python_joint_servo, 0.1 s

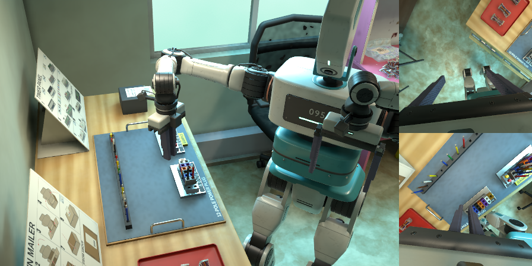R joints 108 85 -92 117 -79 103 -52, 349 -394 168, 0 4 -100, -100 7 0, 17. L joints 135 35 -98 106 -50 98 -109, 350 130 314, 0 0 -100, 0 -100 0, 128. Torso joints 311. Base. Camera 1253 233 1035, -71 -40 -58, -51 86 2
right.servo_j([1.891, 1.482, -1.598, 2.042, -1.373, 1.793, -0.914])
right.gripper.move(0.017)
left.servo_j([2.348, 0.619, -1.704, 1.856, -0.874, 1.706, -1.898])
left.gripper.move(0.128)
torso.move(0.311)
base.move(0.000, 0.000, 0.000)

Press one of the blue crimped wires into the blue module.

right.servo_j([1.843, 1.458, -1.606, 1.839, -1.451, 1.782, -0.966])
